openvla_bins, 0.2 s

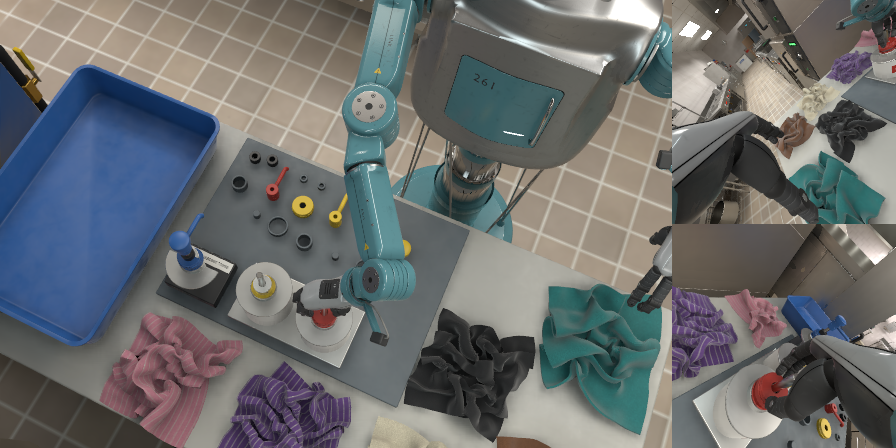R -23 160 1158, 1 37 93, -99 -13 6, 33, tips 15 23 124, 23 71 125, 6 71 125. L 498 75 1000, 0 37 93, 43 -84 34, 96, tips 15 12 123, 21 -106 124, 4 -106 125. Base. Camera 2198, 0 -37 -93

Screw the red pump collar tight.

128 128 128 128 128 128 47 128 132 127 128 127 128 128 127 127 128 128 128 128 128 128 255 128 128 128 128 128 128 128 128 128 128 128 128
